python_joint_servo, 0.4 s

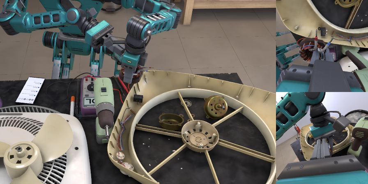R joints 83 -10 -73 78 -137 39 39, 473 309 223, 43 86 -27, 89 -46 -5, 5. L joints 93 53 -72 74 94 -108 105, 511 348 139, -2 -12 -99, 99 -15 0, 20. Torso joints 13. Camera 1368 483 869, -73 -9 -68, -15 99 4
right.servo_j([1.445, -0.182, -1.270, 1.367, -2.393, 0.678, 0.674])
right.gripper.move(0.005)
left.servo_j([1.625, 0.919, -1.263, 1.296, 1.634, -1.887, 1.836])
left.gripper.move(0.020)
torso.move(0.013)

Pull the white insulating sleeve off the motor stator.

right.servo_j([1.451, -0.179, -1.265, 1.372, -2.387, 0.685, 0.673])
right.gripper.move(0.000)
left.servo_j([1.629, 0.915, -1.262, 1.291, 1.636, -1.894, 1.837])
left.gripper.move(0.000)
